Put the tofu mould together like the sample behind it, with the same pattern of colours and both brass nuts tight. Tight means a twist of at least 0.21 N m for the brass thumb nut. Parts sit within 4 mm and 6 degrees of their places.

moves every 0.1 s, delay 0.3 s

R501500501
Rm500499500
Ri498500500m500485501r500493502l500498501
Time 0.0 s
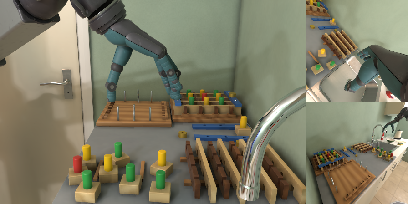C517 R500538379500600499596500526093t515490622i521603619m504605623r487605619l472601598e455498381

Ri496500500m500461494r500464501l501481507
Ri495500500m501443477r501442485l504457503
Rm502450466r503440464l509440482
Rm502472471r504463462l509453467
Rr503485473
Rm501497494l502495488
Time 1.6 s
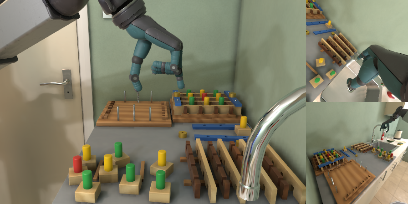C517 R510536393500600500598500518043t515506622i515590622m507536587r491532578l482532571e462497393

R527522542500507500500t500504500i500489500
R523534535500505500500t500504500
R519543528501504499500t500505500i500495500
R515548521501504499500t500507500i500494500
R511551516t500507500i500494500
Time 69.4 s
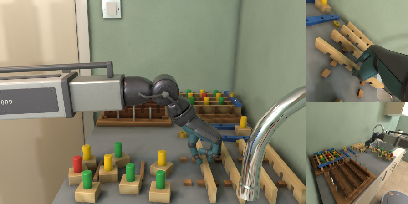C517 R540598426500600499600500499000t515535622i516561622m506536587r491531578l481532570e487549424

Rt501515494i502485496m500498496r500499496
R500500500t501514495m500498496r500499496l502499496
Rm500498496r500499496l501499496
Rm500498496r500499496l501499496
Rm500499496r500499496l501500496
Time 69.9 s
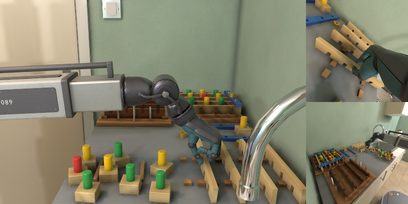C517 R540598426500600499600500499000t515539620i516561622m506535584r491530575l483531567e487549424

Rm500499496r500499496l501500497
Rm501499496r500499496l501500497
Rt501512496i502488497m501499496r500499496l500500498
Ri502489497m500499496r500500496l500500498
R500498499t501511496m500499496l500501499
R500494499m500500496r500500497l500501499
R500485501r500500497
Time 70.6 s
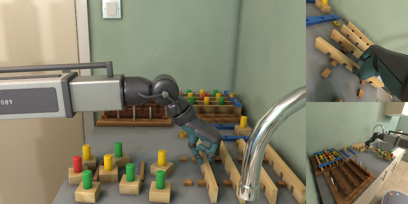C517 R540598426500600499600500499000t515539621i516561622m507533577r492528569l484530559e487549424

R498473505t501510496i501489497m500500497
R493464512
R486462523
R479466533
R475474540
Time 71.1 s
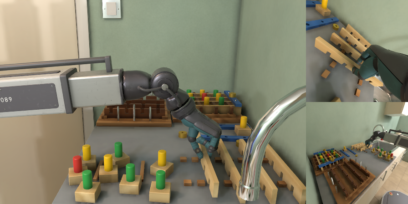C517 R540593427500600499600500499000t515540621i516562622m507532572r492528565l483531556e487544424

R473481543
R473487546
R474491547
R475494548
R475495548
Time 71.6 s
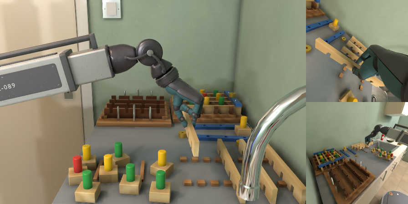C517 R530577442501600499600499499000t515540621i516562622m507532570r492528565l483531556e476531438

R475497548
R475499548
R475500548
R475500548
R474500548
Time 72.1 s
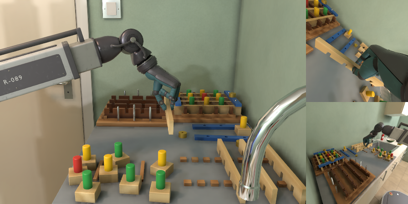C517 R515572469501600499600499499000t515540621i516562622m507532570r492528565l483531556e464529459

R474500547
R473500547
R472500546
R472500546
R471500545
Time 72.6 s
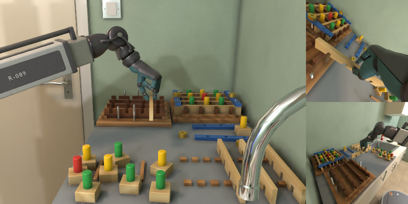C517 R503572492501600499600499499000t515540621i516562622m507532570r492528565l483531556e453529479

R470500544
R468500543
R468500543
R467501542
R467504541501500501500
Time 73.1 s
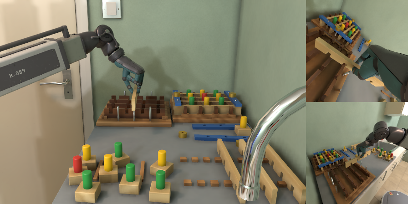C517 R488572517501600499600499499000t515540621i516562622m507532570r492528565l483531556e441529499

R470509536
R476515528
R484518517
R493517507
R499511501
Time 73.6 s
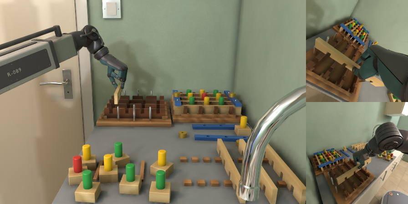C517 R469574541501600499600499499000t515540621i516562622m507532570r492528565l483531556e427530517

hold
hold
hold
hold
hold
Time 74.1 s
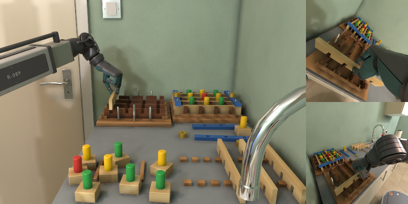C517 R464581546500600500600500499000t515540621i516562622m507532570r492528565l483531556e424536521

R502499499
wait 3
R501501499500501500500
R500502499500502500500t502511496i501490498r500501498
R500503499500502500500
R500503499
R501503499
R501504499
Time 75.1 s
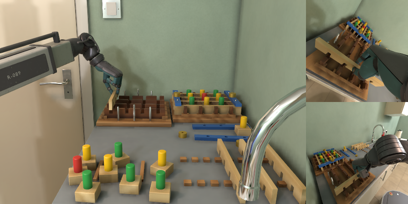C517 R464581546501600500600499498000t515540621i516562622m507532570r492528564l483531556e424536521

R501505500
R501506500
R501506499
R501506499
R501505499
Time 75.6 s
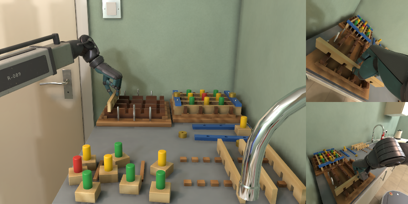C517 R464584546501600500600499497000t516540621i516562622m507532570r492529564l483531556e423538522

R501505499
R501505499
R501506499
R502506500
R502505500
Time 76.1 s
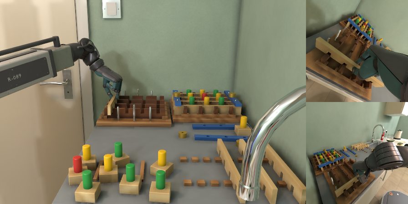C517 R464587546501600500600499497000t516540621i516562622m507532570r492529564l483531556e423540521

R501505499
R501506499
R501506499
R501505499
R501505499
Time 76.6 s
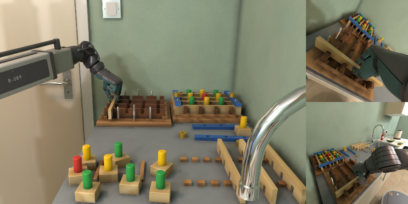C517 R464590546501600500600499497000t515539621i516561622m507532570r492529564l483531556e423543521

R501506500
hold
R501502499
hold
R502501499
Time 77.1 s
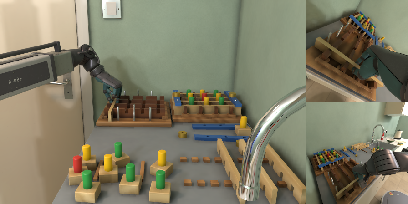C517 R464593546501600500600499497000t515539621i516561622m507532570r492529564l483531556e423545521

Rt502510496i501492498
Rt501505498i501496499r500500499
Rt500499500i500499500r500500499
R501500499i500501500r499500500
R501499500t500499500r499500500
R501492500t500499500r500500499
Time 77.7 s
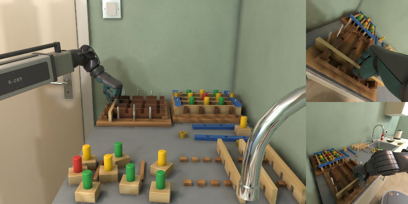C517 R464593546501600500600499497000t516540621i516562622m507532570r492529564l483531556e423545521

R501484499t500498500i499501500r500500499
R504472497t500494500i499505501m500500503r500500502l500500502
R507462494t500493500i499504500r500501507l500499505
R519468484t500494500i500502500m500502510r500501506l500499508
R532484470i500499500m500502507l500500506
R541496460r499502507l500501505
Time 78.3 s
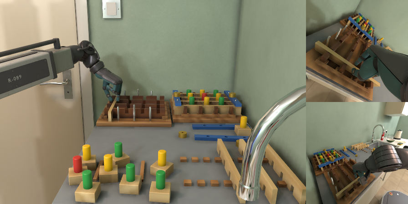C517 R464587546501600500600499497000t515535622i515565623m507532571r492529565l483531557e424540521

R541499457m499501506r499502507l500501504
R538500455r499500504
R536500453m499502506r500500502l500501505
R535500451
R533500450
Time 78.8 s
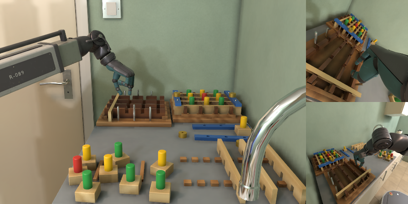C517 R479578531500600500600500497006t515530622i515566623m507534580r492531576l482531566e436533509

R532500451
R533500452499500499500l500501501
R535500453
R536500453
R537500454500499500500
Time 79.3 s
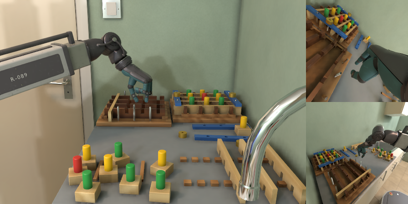C517 R497578506500600500600500497006t515530622i515566623m506536586r492531578l482532570e449533488

R537500454
R537500454
R537500454
R537500454
R537500454
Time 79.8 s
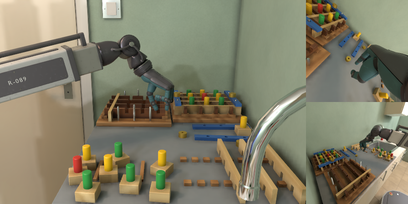C517 R513578484500600500600500498007t515530622i515566623m506536586r492531578l482532570e464533468

R537500454
R537501455
R537501455
R537502454
R536506454
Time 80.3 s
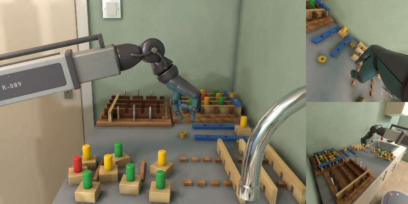C517 R533578457500600500600500498007t515530622i515566623m506536586r492531578l482532570e481533449

R535511456500499499500
R529518464
R522524473
R513524484
R505519493
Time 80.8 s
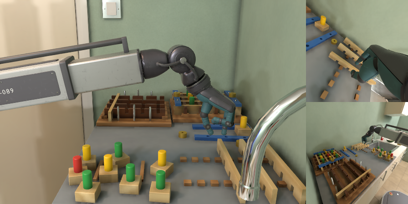C517 R552581434500600500600500499007t515530622i515566623m506536586r492531578l482532570e499535430

R501511499
hold
hold
hold
hold
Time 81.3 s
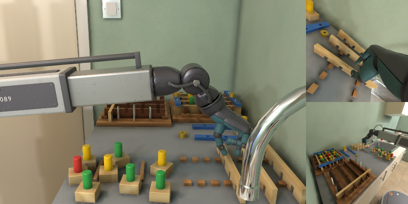C517 R558591426501600500600499499007t515530622i515566623m506536586r492531578l482532570e505543423

hold
R500500500
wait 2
R500506500
R499511500
R499515500499500500500
R500514500
R501511500
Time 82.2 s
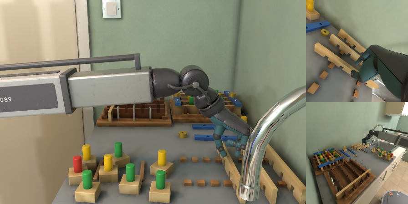C517 R558592426501600500600499499007t515530622i515566623m506536586r492531578l482532570e504544423

R501507500
hold
hold
hold
R500500500t500502500i501496499
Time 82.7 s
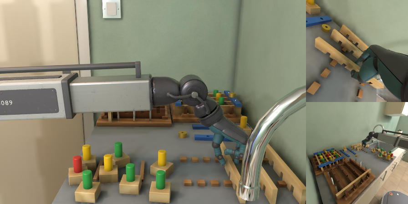C517 R557598426501600499600499499007t515530622i515566623m506536586r492531578l482532570e504549424

Rt500504500i501495499
R500500500i500497500
Rt500504501i500497500
Rt500503500i501496499
Rt500504500i500499500
Rt500501500i500502501
